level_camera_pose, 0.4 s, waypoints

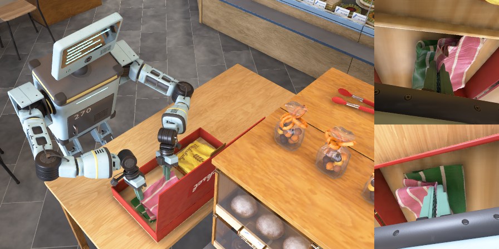R -238 1363 953, 19 95 -25, -64 31 70, 4. L -124 1362 1062, -5 91 -40, 65 -28 -71, 3. Base. Camera 1433, -1 69 72, 100 2 0
R441841488519595475436531570004 L469840516495591460565472429003 B500500500

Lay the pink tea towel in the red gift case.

R439844490518596477436529571003 L467843518493592461565474429002
